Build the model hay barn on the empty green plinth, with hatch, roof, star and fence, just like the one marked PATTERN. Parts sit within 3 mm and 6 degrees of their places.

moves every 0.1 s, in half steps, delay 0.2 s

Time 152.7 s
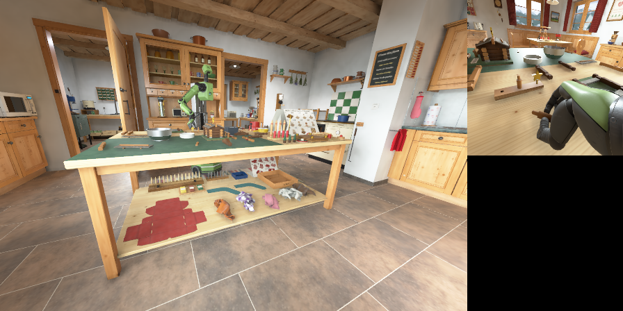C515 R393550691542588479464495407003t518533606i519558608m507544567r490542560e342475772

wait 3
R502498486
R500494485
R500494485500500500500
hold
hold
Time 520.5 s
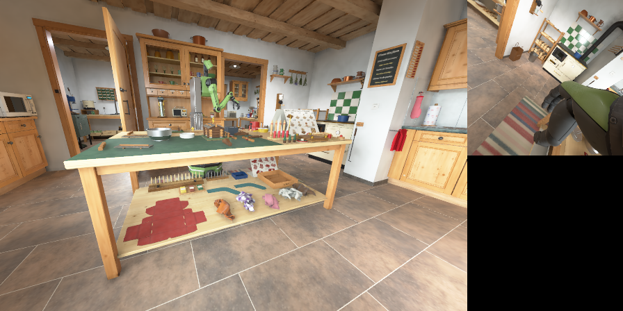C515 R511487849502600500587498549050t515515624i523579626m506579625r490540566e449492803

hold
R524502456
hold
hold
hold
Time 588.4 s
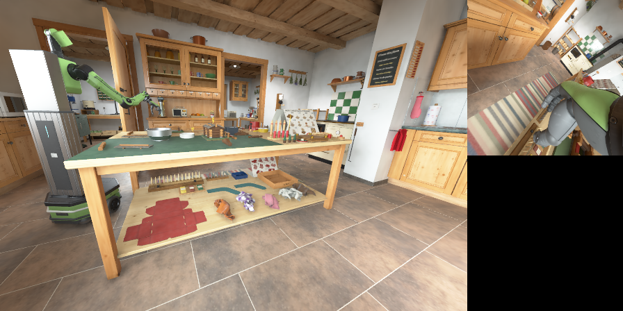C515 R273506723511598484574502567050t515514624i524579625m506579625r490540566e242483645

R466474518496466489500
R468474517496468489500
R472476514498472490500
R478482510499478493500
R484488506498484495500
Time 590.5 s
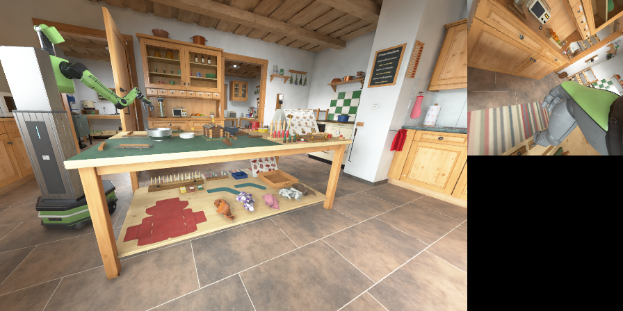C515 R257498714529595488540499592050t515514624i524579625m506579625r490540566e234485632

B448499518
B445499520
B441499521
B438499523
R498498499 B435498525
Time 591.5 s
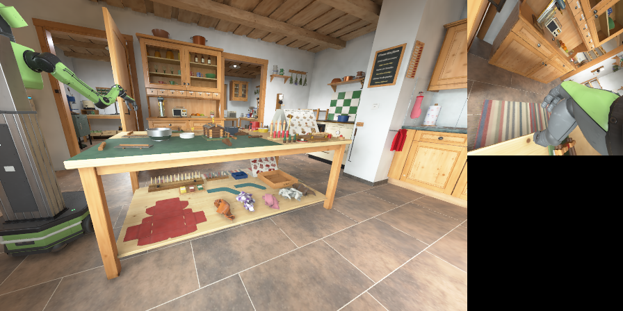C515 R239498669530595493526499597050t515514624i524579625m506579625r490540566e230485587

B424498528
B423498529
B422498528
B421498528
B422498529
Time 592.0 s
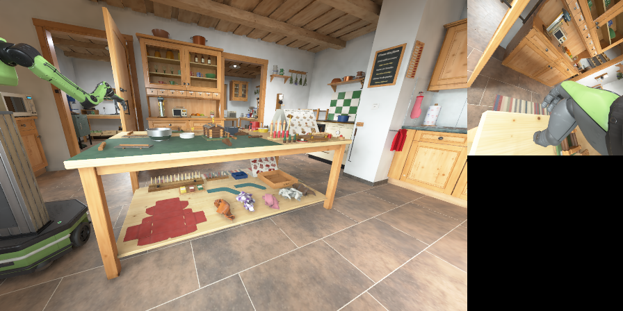C515 R231498634531595496515499599050t515514624i524579625m506579625r490540566e232485549

B423498528
B424498528
B425498527
B426498527
B429498526
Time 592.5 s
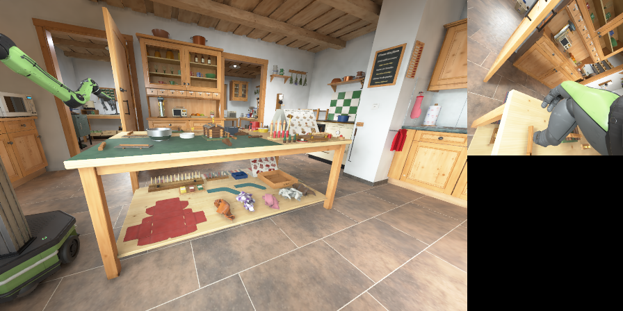C515 R227498602531595500504499600050t515514624i524579625m506579625r490540566e237485517

B431498525
B433498524
R499502502 B436498523
B439498522
B443499520
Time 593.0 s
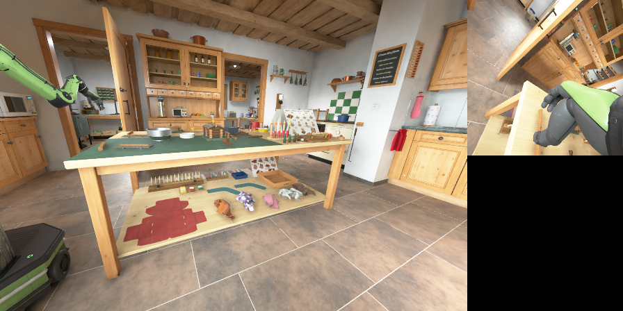C515 R226498575531595502496499600050t515514624i524579625m506579625r490540566e242485494

B446499518
B450499518
R500500500 B454499517
R500500500 B459499515
B463499513
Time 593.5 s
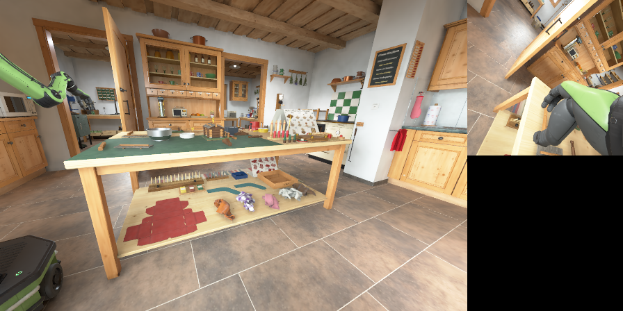C515 R228498552531595505488499599050t515514624i524579625m506579625r490540566e250485472

B467499511
B472499509
B478500507
B483500505
B487500505
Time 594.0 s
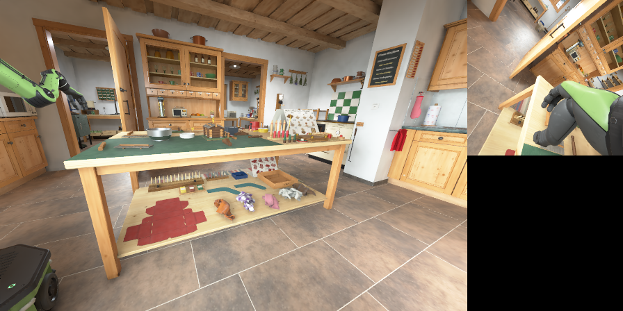C515 R230498538531595506484499599050t515514624i524579625m506579625r490540566e255485458

B492500505
hold
hold
hold
hold
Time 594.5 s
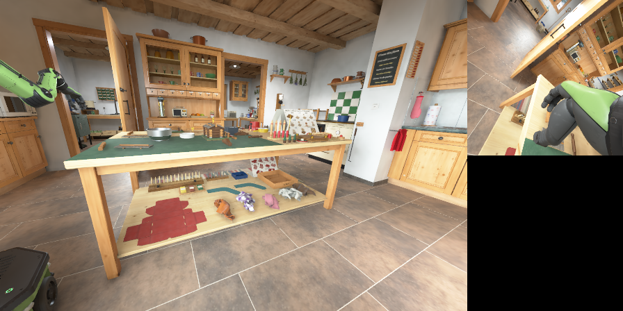C515 R231498534531595506483499599050t515514624i524579625m506579625r490540566e258485453

hold
hold
hold
hold
hold
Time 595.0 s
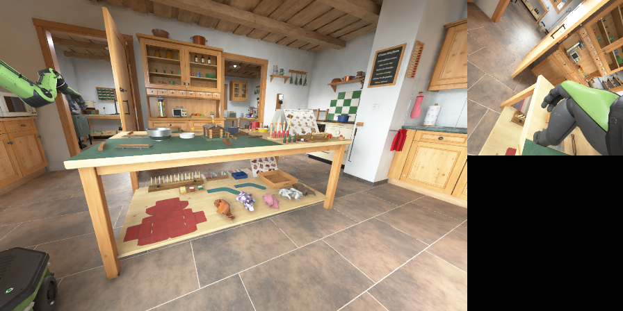C515 R230498534531595506483499599050t515514624i524579625m506579625r490540566e257485454

hold
B499500501
B496500504
B490500510
B484500518
B477500525
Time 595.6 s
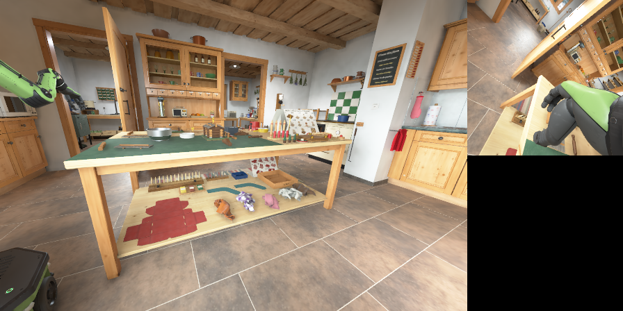C515 R229498534531595506482499598050t515514624i524579625m506579625r490540566e257485453

R499498497 B471499531
B465499537
R499498497 B459499543
B454498549
B449497556
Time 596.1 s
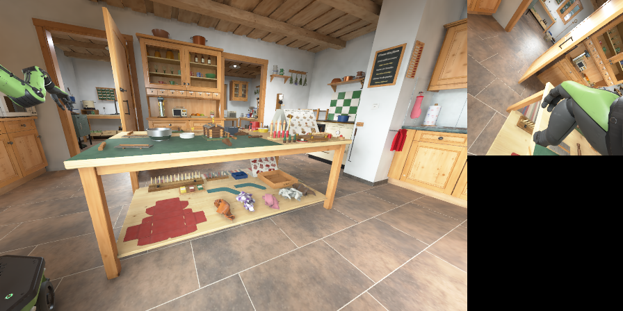C515 R218498522530595510471499596050t515514624i524579625m506579625r490540566e255485446

B445497561
R498500499 B440497564
B436496569
B433495574
B431495577
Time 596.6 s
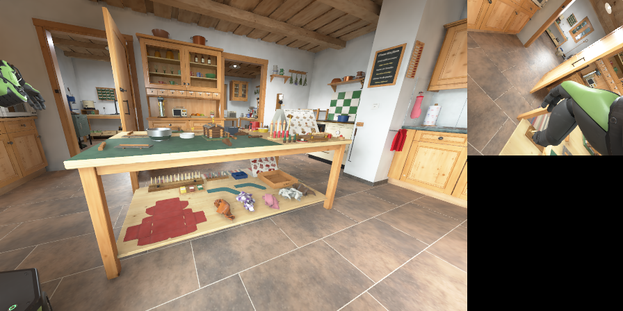C515 R201498494527595516451499587050t515514624i524579625m506579625r490540566e253485429

R498498499500500500500 B428495578
B426494580
B425494582
B424494582
B423494582
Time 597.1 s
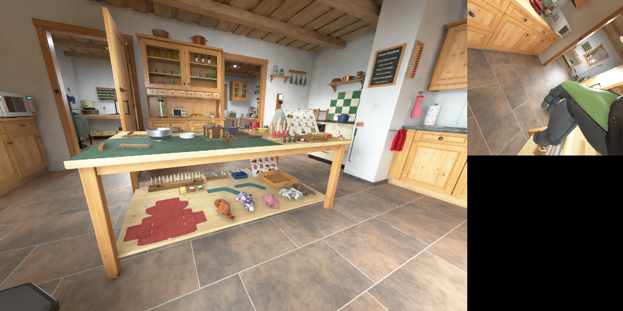C515 R187498454521595523428499569050t515514624i524579625m506579625r490540566e256485407

B424494583
B426494581
B427494579
B428494577
B431495574
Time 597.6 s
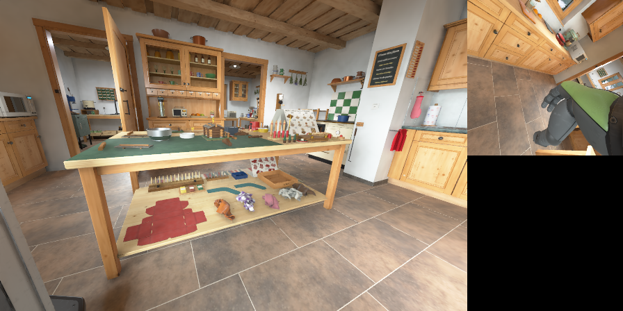C515 R187498409513595528411499545050t515514624i524579625m506579625r490540566e266485385

B435495570
B438495567
B442496563
B446496556
R499500502 B452497550
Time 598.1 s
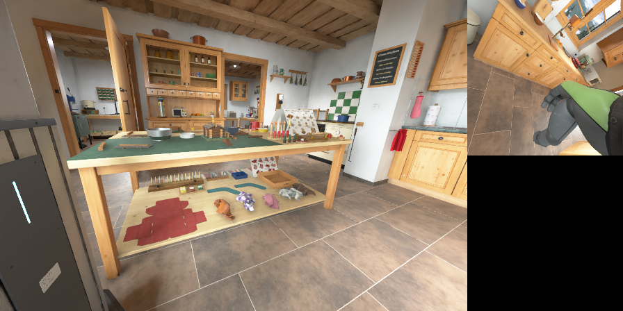C515 R199498368505595531402499517050t515514624i524579625m506579625r490540566e284485366

R499502502 B457497545
B462498538
B468498532
B474499524
B480499518
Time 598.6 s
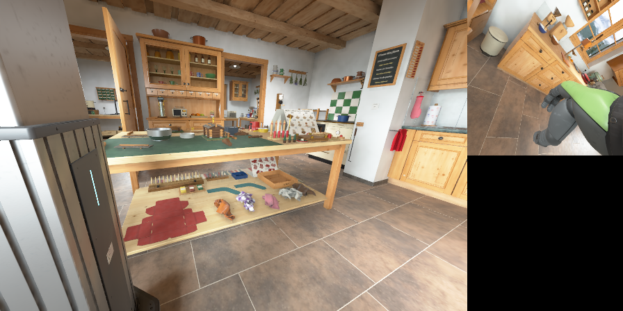C515 R211498346499595531400499500050t515514624i524579625m506579625r490540566e295485358

R497502501 B486499511
B493499506
hold
hold
hold
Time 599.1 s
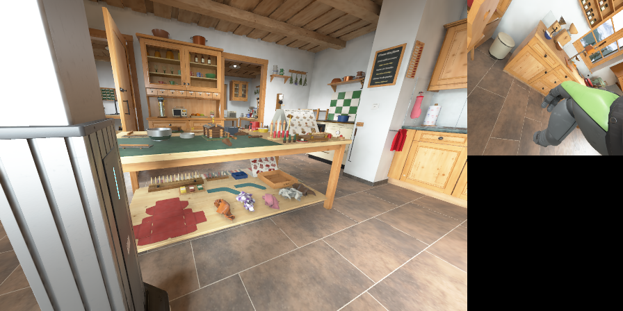C515 R216498342498595531400499497050t515514624i524579625m506579625r490540566e299485358

hold
R502498501
hold
hold
hold
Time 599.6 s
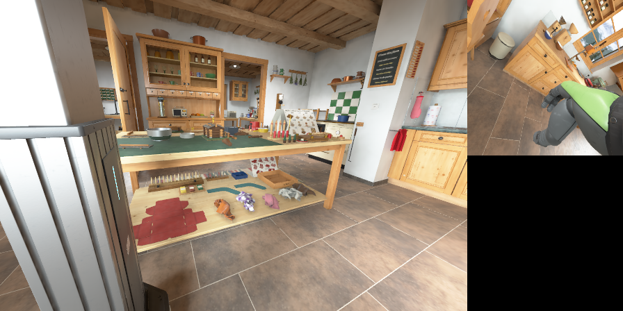C515 R215498342498595531400499496050t515514624i524579625m506579625r490540566e299485358

hold
hold
B499500500
B495500500
B490500500
B484500498
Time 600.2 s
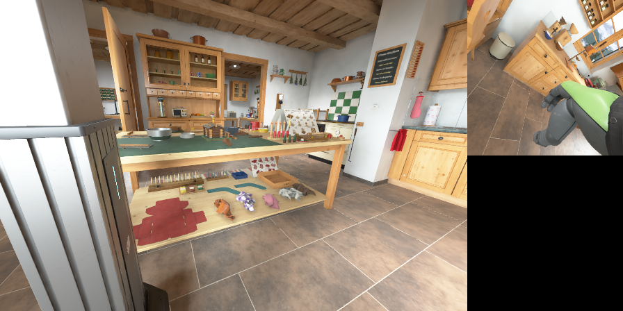C515 R215498341498595531400499496050t515514624i524579625m506579625r490540566e299485357

B478500496
B473500495
B468501493
B463501493
B457501494
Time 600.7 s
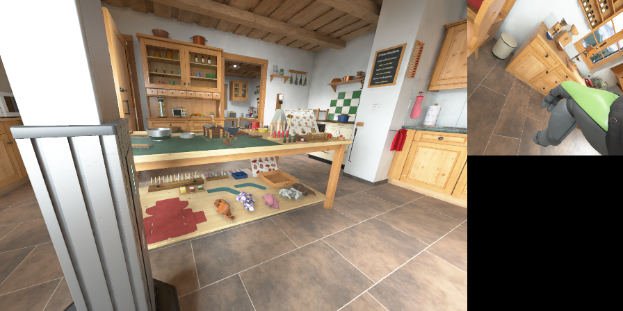C515 R224498344497595531400499495050t515514624i524579625m506579625r490540566e306485360

B453501496
B449501496
B445501497
B441502498
B437502499
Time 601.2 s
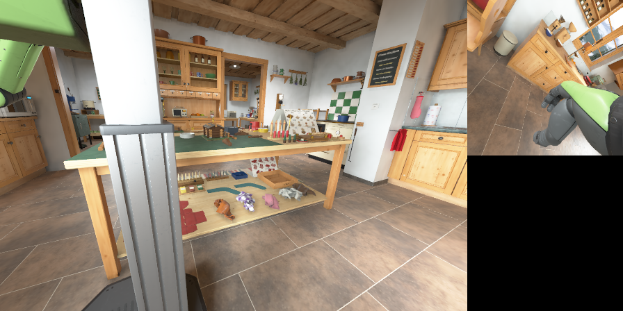C515 R245498356498595531400499495050t515514624i524579625m506579625r490540566e326485372

B434501501
B431501504
B429501503
B427501503
B425501504
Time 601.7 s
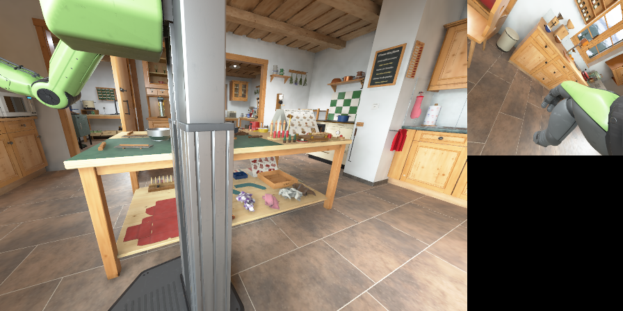C515 R275498373498595531400499495050t515514624i524579625m506579625r490540566e355485388

B424501505
B423501505
B423500505
B422500505
B423500504
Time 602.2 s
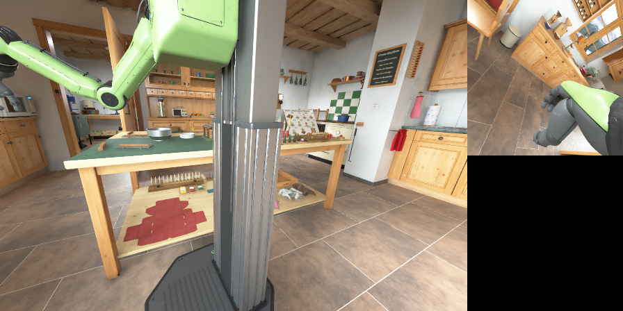C515 R313498393497595531400499494050t515514624i524579625m506579625r490540566e396485410

B424500503
B425500503
B426500503
B428500502
B432500502
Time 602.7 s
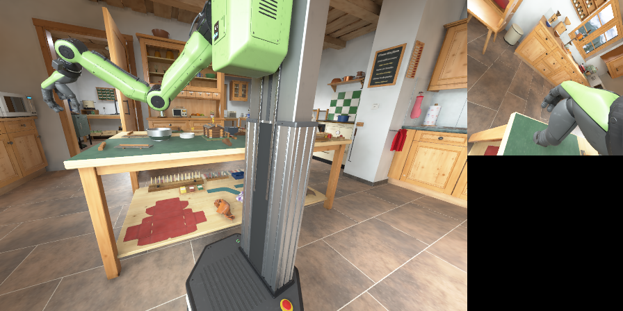C515 R344498409497595531400499493050t515514624i524579625m506579625r490540566e423485425

B434500502
B437500503
B440500503
B444500502
B449500502
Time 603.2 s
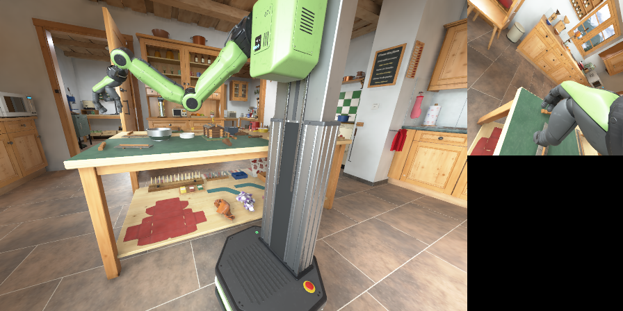C515 R376498427497595531400499492050t515514624i524579625m506579625r490540566e459485446

B453500501
B458500501
B462500501
B467500501
B472500501
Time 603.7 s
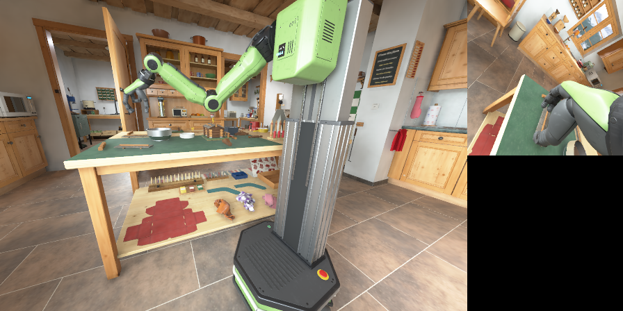C515 R397498438496595531400499492050t515514624i524579625m506579625r490540566e480485458

B478500501
B484500501
B489500500
hold
hold
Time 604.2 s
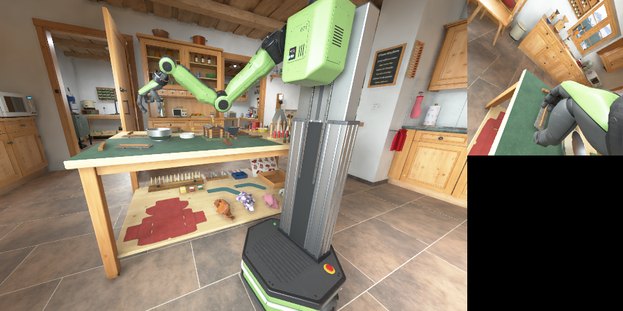C515 R406498443496595531400499491050t515514624i524579625m506579625r490540566e489485463

hold
hold
hold
hold
hold
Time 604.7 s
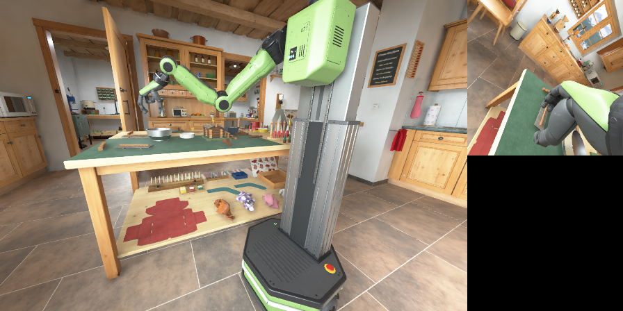C515 R406498443496595531400499491050t515514624i524579625m506579625r490540566e489485463

hold
hold
B500500495
B500500487
B500500478
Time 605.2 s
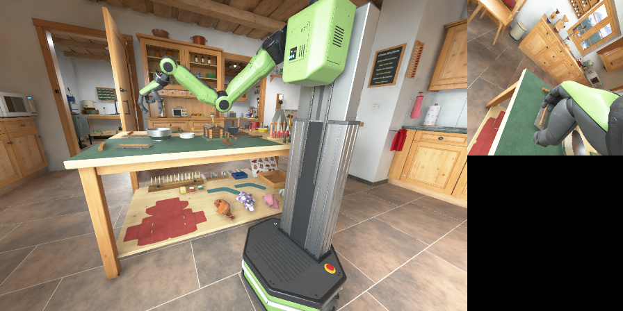C515 R406498443496595531400499492050t515514624i524579625m506579625r490540566e489485463

R501500503500500500500 B500500470
B500500462
B500500454
B500500447
B500500440
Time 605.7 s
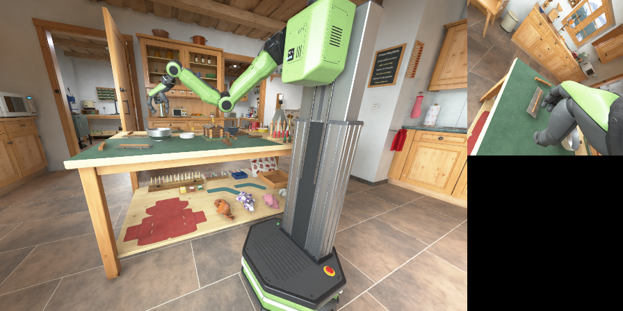C515 R409498462500595531400499502050t515514624i524579625m506579625r490540566e493485471

R501500503 B500500435
B500500429
B500500425
B500500421
B500500418
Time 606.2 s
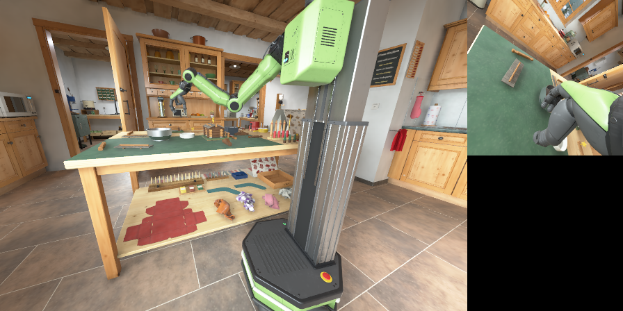C515 R423498502507595531403499525050t515514624i524579625m506579625r490540566e505485491

B500500416
B500500414
B500500413
R502498501 B500500413
B500500415
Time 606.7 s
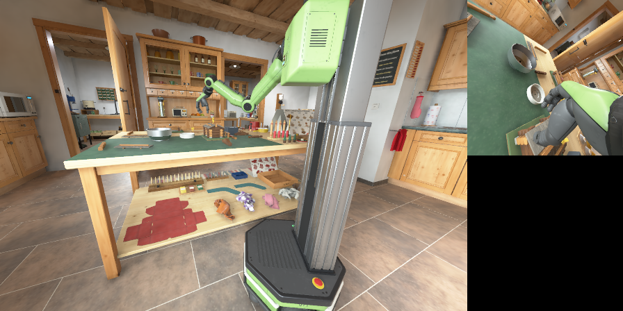C515 R453498548516595527415499553050t515514624i524579625m506579625r490540566e529485512

R502498501500500500500 B500500416
B500500419
R500500500 B500500422
B501500427
B501500432
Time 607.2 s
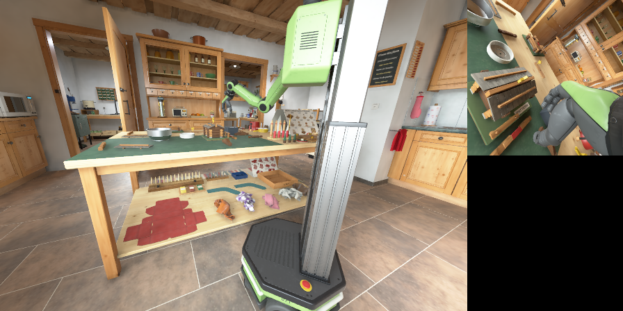C515 R497498582523595521435499576050t515514624i524579625m506579625r490540566e558485526

B500500438
B499500445
R501498498 B500500451
R499498497 B500500458
B500500466
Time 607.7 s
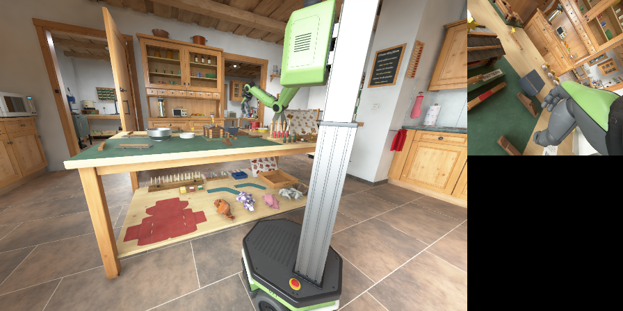C515 R538498600528595515455499589050t515514624i524579625m506579625r490540566e587485530

B500500475
B500500483
R498500499 B500500491
hold
hold
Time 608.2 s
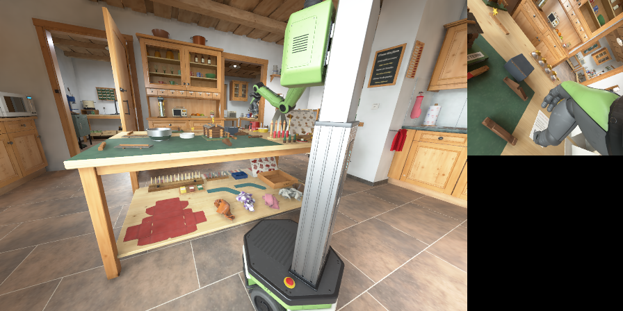C515 R553498603529595512463499593050t515514624i524579625m506579625r490540566e596485530

hold
R500504500
R500510500e500510500
R500514500e500516500
hold
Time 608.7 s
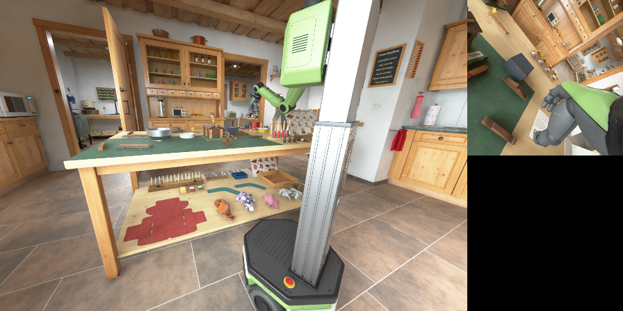C515 R553499603529595512463499593050t515514624i524579625m506579625r490540566e596486530

hold
hold
R501500498
hold
R500502500
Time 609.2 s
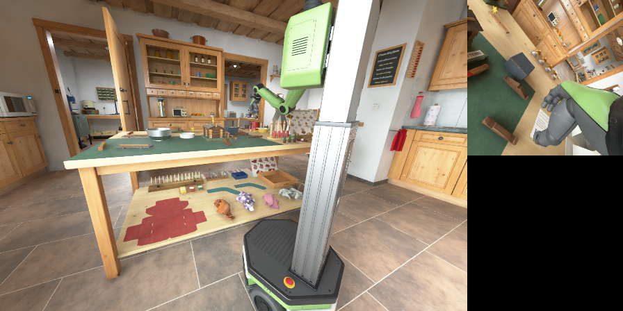C515 R553500603529595512463499593050t515514624i524579625m506579625r490540566e596487530

R499510502
R497520501
R497538503499498502500
R496556505
R498574505499498502500
R498586504498498504500
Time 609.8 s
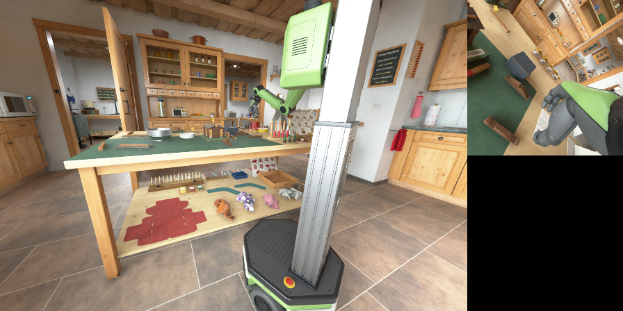C515 R552504604528595512463499593050t515514624i524579625m506579625r490540566e596488529

R500594500498498504500
R503594497500498504500
R507580494500498504500
R506568492
R503548493499498502500
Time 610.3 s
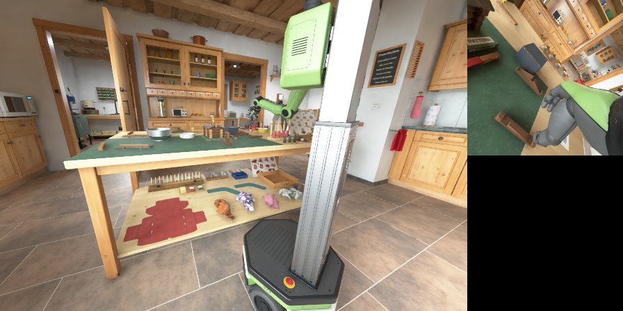C515 R553529604525596511461499592050t515514624i524579625m506580625r490540566e600495522

R502532495
R503514497
R501504498
hold
hold
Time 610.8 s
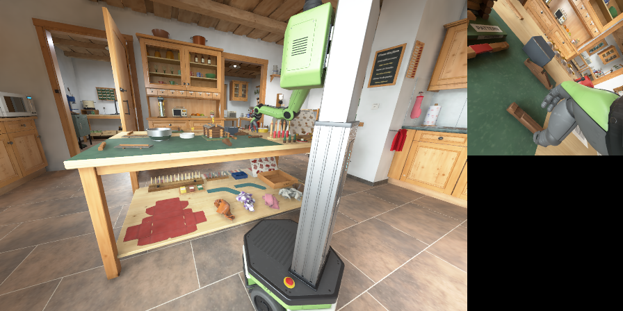C515 R554538603524596511460500592050t515514624i524579625m506580625r490540566e601496520

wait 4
R499512502499502502500t500506500i500495500m500495500
R499528502498502504500
R499542502497502503500t500506500i500495500m500495500
R502546501497502503500t500501500i499499500m500498500
R502538501t500504500i499498500m500498500
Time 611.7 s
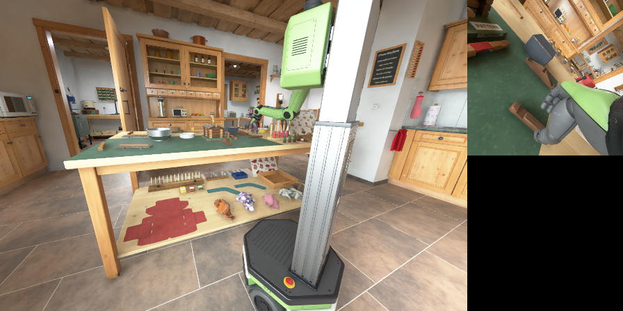C515 R554543603522597509461500592040t515519625i524575625m506575625r490540566e600497520

R501528498499500502500t500502500i500497500m500497500
Rt500505499
R501506498t500501500
R500500500
Rt499503500i500495500m500495500
